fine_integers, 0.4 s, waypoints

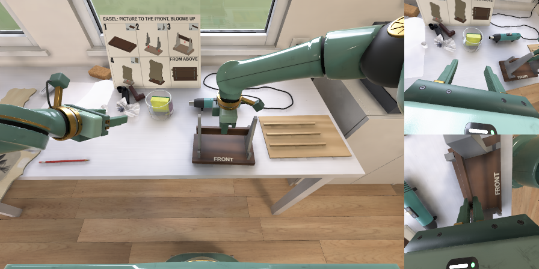R 527 -76 92, -1 0 -100, -100 4 1, 8. L 483 249 207, 72 -26 -65, -34 -94 -1, 62. Base. Head 0 54. Camera 148 0 582, 59 0 -81, 0 -100 0
52700,-7574,9208,21720,-22625,-165,777,48274,24894,20682,26911,-4751,12427,6164,0,0,0,-14,9436

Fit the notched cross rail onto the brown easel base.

52744,-7562,8756,21883,-22582,-52,47,48264,24813,20780,26805,-4779,12426,6164,1,55,-1,-30,9416
